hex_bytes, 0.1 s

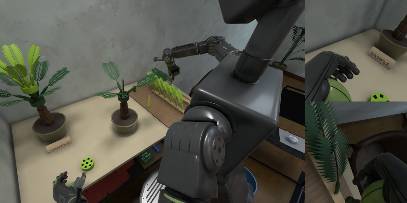R 208 604 962, 20 92 -32, 45 21 87, 13, tips 15 27 124, 15 67 126, 7 43 74, -10 40 66, -21 39 60. L -267 658 253, -4 58 81, 100 0 5, 58, tips 15 -11 124, 21 -83 126, 4 -83 125, -13 -84 122, -28 -85 109. Base. Camera 745, 6 66 75, 100 -9 0

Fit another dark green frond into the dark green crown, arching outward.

81F85B89382883387CDDA8008008008008008008008008008008008008008008008017FE804800800800654800800800800800800800800800800800800800800800800800800
